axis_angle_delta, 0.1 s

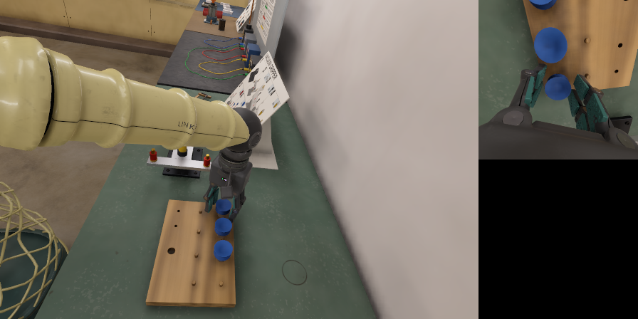R 863 -179 899, -1 0 -100, -86 51 1, 52. Camera 762 -584 1390, 21 75 -62, 98 -13 17

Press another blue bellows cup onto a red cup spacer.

position: 0.1 0.0 -0.1; rotation: -1.00 -0.02 0.04 0.2
